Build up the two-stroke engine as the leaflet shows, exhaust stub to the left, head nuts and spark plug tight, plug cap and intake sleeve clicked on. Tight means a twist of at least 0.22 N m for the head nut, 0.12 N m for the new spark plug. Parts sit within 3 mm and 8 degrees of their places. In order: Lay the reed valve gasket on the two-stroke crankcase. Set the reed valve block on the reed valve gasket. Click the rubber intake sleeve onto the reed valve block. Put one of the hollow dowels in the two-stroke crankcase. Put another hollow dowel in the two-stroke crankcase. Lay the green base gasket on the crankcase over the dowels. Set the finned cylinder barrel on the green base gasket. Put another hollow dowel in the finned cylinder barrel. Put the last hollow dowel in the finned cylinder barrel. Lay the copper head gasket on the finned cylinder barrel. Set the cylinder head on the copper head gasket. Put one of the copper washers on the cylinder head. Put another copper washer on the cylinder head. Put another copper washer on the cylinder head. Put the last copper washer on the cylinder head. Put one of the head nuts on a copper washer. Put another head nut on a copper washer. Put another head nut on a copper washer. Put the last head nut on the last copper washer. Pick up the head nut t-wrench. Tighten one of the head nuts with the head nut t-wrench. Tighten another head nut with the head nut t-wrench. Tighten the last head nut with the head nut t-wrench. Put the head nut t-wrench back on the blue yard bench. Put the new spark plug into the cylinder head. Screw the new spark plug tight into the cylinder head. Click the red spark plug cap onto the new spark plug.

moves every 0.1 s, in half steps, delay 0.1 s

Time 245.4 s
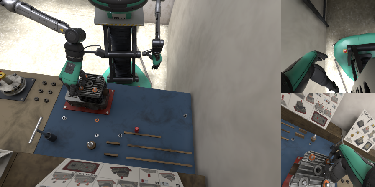C561 R442645331504600498463500407012t517528607i517567608m507543573r490542563l479540557e373574389 L529723442470576558453436560096t515512623i521394624m504394625r487393622l472396602e534633505

Rr500500502l500500502
hold
Rr500499501l500499501
Rr500499501
R500486500
R498470500l501500501
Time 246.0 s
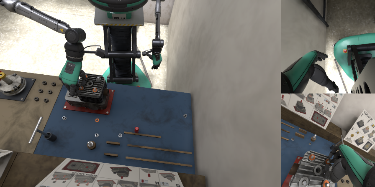C561 R442644331504600498463500407012t517528607i517567608m507543574r490541565l478539559e373574389 L529723442470576558453436560096t515512623i521394624m504394625r487393622l472396602e534633505

R500450502m500500501r500500501
R500440502e495474509
R500444500e499472510
R500458498
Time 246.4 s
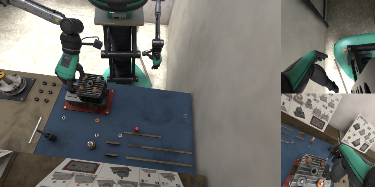C561 R442632331505600498463500407012t517528607i517567608m507543574r490541566l479539560e372569391 L529723442470576558453436560096t515512623i521394624m504394625r487393622l472396602e534633505

R500480500
hold
hold
hold
R500498500 B504501504
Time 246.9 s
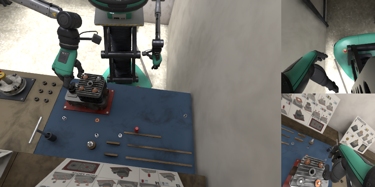C561 R442630331505600498463500407012t517528607i517567608m507543574r490541566l479539560e372569391 L529723442470576558453436560096t515512623i521394624m504394625r487393622l472396602e534633505

B513502512
B523503521
B531505528
B536506533
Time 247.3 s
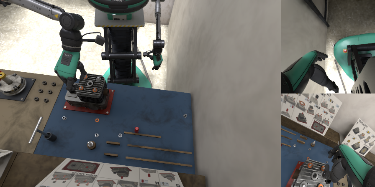C561 R449629324505600498467500406012t517528607i517567608m507543574r490541566l479539560e378569377 L531723438468576556450436558096t515512623i521394624m504394625r487393622l472396602e533633500

B538506535
B536506533
B531506529
B523504522
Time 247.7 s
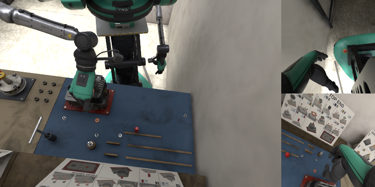C561 R466630305505600499476500403012t517528607i517567608m507543574r490541566l479539560e390568354 L537723428462576553445436553096t515512623i521394624m504394625r487393622l472396602e533633490

B513502512
hold
hold
hold
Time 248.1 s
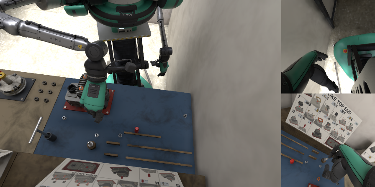C561 R472630300505600499479500402012t517528607i517567608m507543574r490541566l479539560e392568349 L539723425461576552443436551096t515512623i521394624m504394625r487393622l472396602e532633488

hold
hold
hold
hold
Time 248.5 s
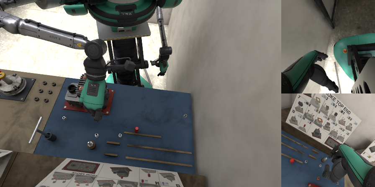C561 R472630300505600499479500402012t517528607i517567608m507543574r490541566l479539560e392569349 L539723425461576552443436551096t515512623i521394624m504394625r487393622l472396602e533633488

hold
R500482502500494500500
R500470500500488500500
R498472500500482498500
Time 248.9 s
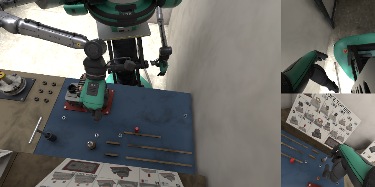C561 R471627301505600499482500402012t517528607i517567608m507543574r490541566l479539560e391568350 L539723425461576552443436551096t515512623i521394624m504394625r487393622l472396602e532633488

R494488503500474498500
R487512504502464496500
R485536506504454497500
R481554506505446495500
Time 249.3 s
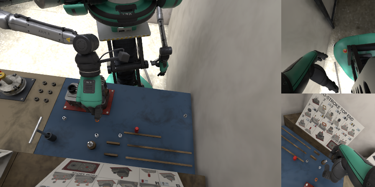C561 R470627302506600502504501400012t517528607i517567608m507543574r490541566l479539560e383572355 L539723425461576552443436551096t515512623i521394624m504394625r487393622l472396602e532633488

R481560508505440495500e457532535
R479562507503436494500e461528535
R481564508503434494500e472526527
R479564507505434493500
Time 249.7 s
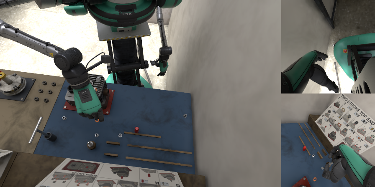C561 R466640303507599507547503412012t517528607i517567608m507543574r490541566l479539560e376578361 L539723425461576552443436551096t515512623i521394624m504394625r487393622l472396602e532633488

R479564507505436493500
R479564507505436495500
R481564508505434495500
R481562508505434495500
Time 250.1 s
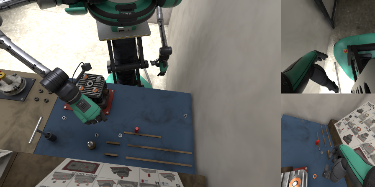C561 R461654305505599514582504443012t517528607i517567608m507543574r490541566l479539560e376583361 L539723425461576552443436551096t515512623i521394624m504394625r487393622l472396602e532633488

R481562508503436494500
R483560508503438494500
R483558506505440495500
R485556504502448496500e538528467
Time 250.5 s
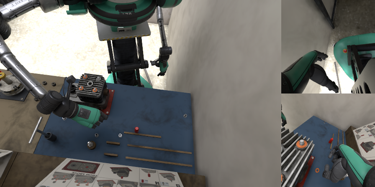C561 R457667307501598519599502486012t517528607i517567608m507543574r490541566l479539560e381591355 L539723425461576552443436551096t515512623i521394624m504394625r487393622l472396602e532633488

R491554505502460496500
R496544503502474498500
R498534502500484500500
R500518500
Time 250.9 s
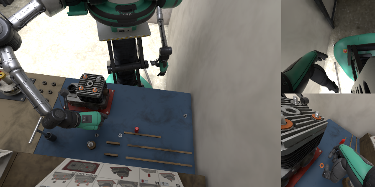C561 R455677308498598521599500512012t517528607i517567608m507543574r490541566l479539560e388596351 L539723425461576552443436551096t515512623i521394624m504394625r487393622l472396602e532633489

R500506500
R500500500
R500500500
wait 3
R498508504
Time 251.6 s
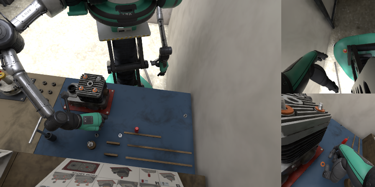C561 R455679308497598520599500514012t517528607i517567608m507543574r490541566l479539560e388597351 L539723425461576552443436551096t515512623i521394624m504394625r487393622l472396602e532633488

R497518510
R495528511502500500500
R497530512
R497528506
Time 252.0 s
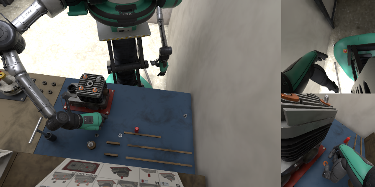C561 R454684310497598521599500514012t517528607i517567608m507543574r490541566l479539560e388599351 L539723425461576552443436551096t515512623i521394624m504394625r487393622l472396602e532633488

R498522502
R500510500
hold
R500500502
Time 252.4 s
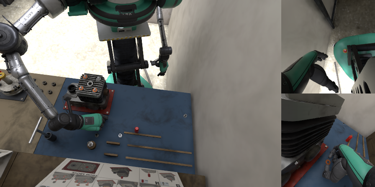C561 R454687310497598521599500514012t517528607i517567608m507543574r490541566l479539560e389600351 L539723425461576552443436551096t515512623i521394624m504394625r487393622l472396602e532633488

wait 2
R500502500
R500504500
R500504500i500499500
Rt500502500i500497500
Rt500505500i501495500
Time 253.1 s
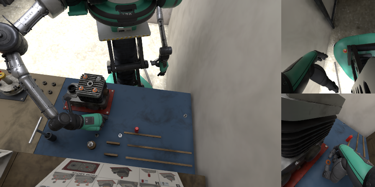C561 R454687310497598521599500514012t517528606i517566608m507543574r490541566l479539560e389600351 L539723425461576552443436551096t515512623i521394624m504394625r487393622l472396602e532633488

Ri501495500
Ri501495500
Ri500495500
Ri500495500
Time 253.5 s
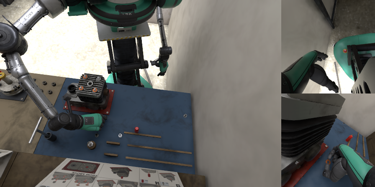C561 R454687310497598521599500514006t518531606i518560608m507543574r490541566l479539560e389600351 L538723425461576552443436551096t515512623i521394624m504394625r487393622l472396602e532633488

Rt500500499i500499499l500500499
Rt500503498i500497497m500500497r500500497l500500498
Rl500500497
Rt500504499i501495499m500500497r500500497
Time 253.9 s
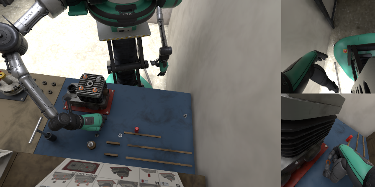C561 R454687310497598521599500514006t518531606i518561608m507544572r490541564l479539558e389600351 L539723425461576552443436551096t515512623i521394624m504394625r487393622l472396602e532633488

Rt500503499m500500497r500500497l501500498
Ri501495498m500500497r500500497l501500498
hold
R500500500m500500497r500500497l500500498
hold
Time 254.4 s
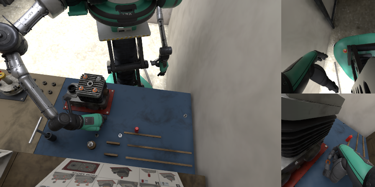C561 R454687310497598521599500514006t518531607i518560608m507544569r490540561l479540555e389600351 L539723425461576552443436551096t515512623i521394624m504394625r487393622l472396602e532633488

R502502500t499502498m500500497r500501498l500501498
R502500502t499501499i500496499m500501499
R502494502r500501500l500501500
R500482500m500500501r500501501l500500501
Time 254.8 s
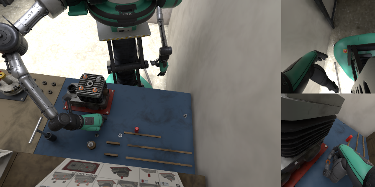C561 R454687310497598521599500514006t518531607i518560609m507544566r490541559l479541553e389600351 L539723425461576552443436551096t515512623i521394624m504394625r487393622l472396602e532633488

R500466498i501496498m500500502
R500442500
R500416500
R498390500e474454513
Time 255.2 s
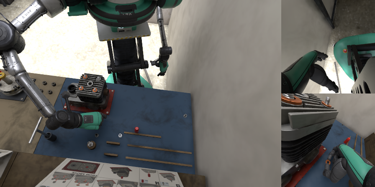C561 R454678310497598521599500514006t518531607i518560609m507544568r490542560l479540554e385596353 L539723425461576552443436551096t515512623i521394624m504394625r487393622l472396602e532633488

R500376500e476450513
R502372502e478454515
R503376508e480462518
R505392527t500502498e479468520
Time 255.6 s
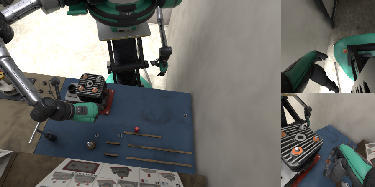C561 R454652310497598520599500514006t518531607i518560609m507544568r490542560l479540554e380586356 L539723425461576552443436551096t515512623i521394624m504394625r487393622l472396602e532633488

R508414549t500503498i501495497m500500499
R512442578m500500498r499500499l500500499
R518462599r499500498
R519480603m500500498l500501498
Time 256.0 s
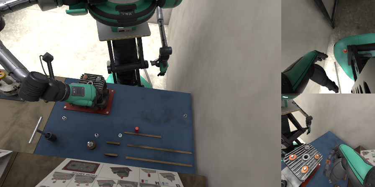C561 R457636323497598520599500514006t518531607i518560608m507544566r490542559l478540554e373583364 L539723425461576552443436551096t515512623i521394624m504394625r487393622l472396602e532633488

R518492597r500501499
R513506574
R510518552
R505528527t499502498
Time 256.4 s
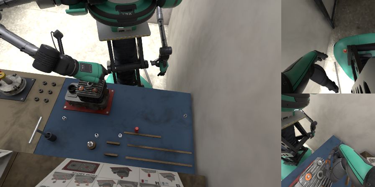C561 R460635341497598520599500514006t518531607i518560608m507544565r490542558l478541552e368584371 L539723425461576552443436551096t515512623i521394624m504394625r487393622l472396602e532633488

R503530510t499501498i500496498m500500501r500500501l501499501
R500520502m500500502r500499501l501499502
Rr500499502
Rm500500502
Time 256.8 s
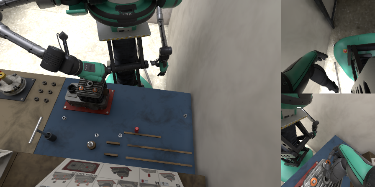C561 R460640344497598521599500514006t517531606i518560608m507544566r490542559l479540553e368585371 L539723425461576552443436551096t515512623i521394624m504394625r487393622l472396602e532633488

hold
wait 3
R500502500
R498506502
R496508503
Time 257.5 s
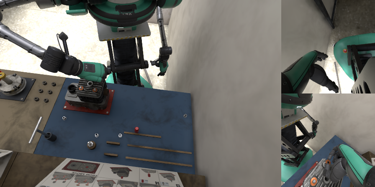C561 R460640344497598521599500514006t517531606i518560608m507544568r490542560l479540554e368585371 L539723425461576552443436551096t515512623i521394624m504394625r487393622l472396602e532633488

R496510503
R498510502
R498508502
R500508500
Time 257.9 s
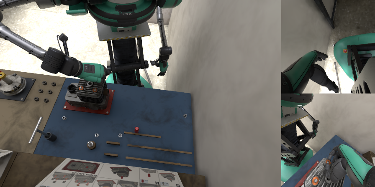C561 R459642344497598521599500514006t517531606i518560608m507544568r490542560l479540554e367585372 L539723425461576552443436551096t515512623i521394624m504394625r487393622l472396602e532633488

R500510500
R500512500
R500510500
R500506500
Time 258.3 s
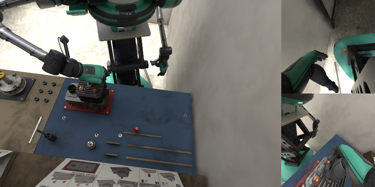C561 R459645344497598521599500514006t517531606i518560608m507544568r490542560l479540554e368586372 L539723425461576552443436551096t515512623i521394624m504394625r487393622l472396602e532633488

hold
hold
Rt500501500i501497499
Ri500499500
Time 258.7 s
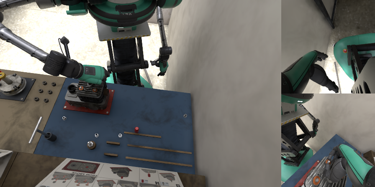C561 R459645344497598521599500514006t517531606i518560608m507544568r490542560l479540554e368586372 L539723425461576552443436551096t515512623i521394624m504394625r487393622l472396602e532633488

Rt500499500i500501500
Rt500498500i500502500
Rt500497501i500503500
Rt500497500
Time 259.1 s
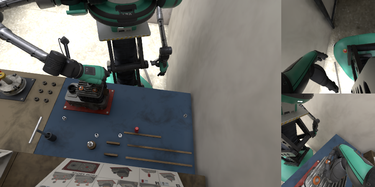C561 R459645344497598521599500514008t517530607i518561608m507544568r490542560l479540554e368586372 L539723425461576552443436551096t515512623i521394624m504394625r487393622l472396602e532633488

Rt500497500i499505500m500500502r500500502l500500501
hold
Rt500500499
Rt500501500
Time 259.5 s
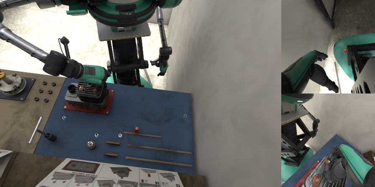C561 R459645344497598521599500514014t518527607i517566608m507544570r490542562l478540555e368586372 L539723425461576552443436551096t515512623i521394624m504394625r487393622l472396602e532633488

hold
hold
R500482500
R500462500
R500450500m500499502r500499501l500500502e498484504
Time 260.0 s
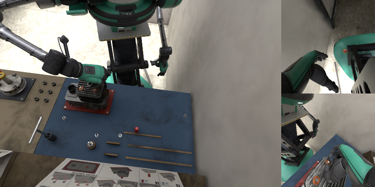C561 R459641344497598521599500514013t518527607i517567608m507544570r490542562l478540555e367585372 L539723425461576552443436551096t515512623i521394624m504394625r487393622l472396602e532633488

R500450500i500499500m500499503r500500502l501499503
R500466500m500500503r500500502
R500488500m500500502r500500502l500499502
Rm500500502
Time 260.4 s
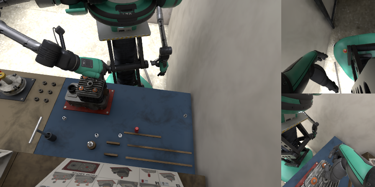C561 R459634344497598521599500514012t518527607i517566608m507544573r490541564l479539558e367583373 L539723425461576552443436551096t515512623i521394624m504394625r487393622l472396602e532633488

Rr500500501l500500501
Rr500500501
Rt500498504i499504505
Rt500487513i497516514
Rt500473517i498530516r500499501
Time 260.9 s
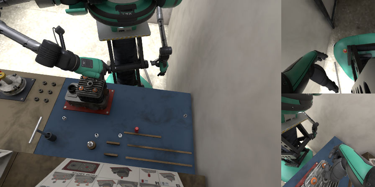C561 R459634344497598521599500514015t518526609i516569612m507543574r490541565l479539559e367583373 L539723425461576552443436551096t515512623i521394624m504394625r487393622l472396602e532633488

Rt499467511i500533508
Rt500474504i501521501
Rt498487499i501509498
Rt498494499
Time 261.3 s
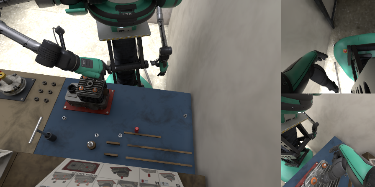C561 R459634344497598521599500514068t517491624i515605624m507543574r490540566l479539559e367583373 L539723425461576552443436551096t515512623i521394624m504394625r487393622l472396602e532633488

Ri500501500
hold
hold
R500496500t500504501i500499500
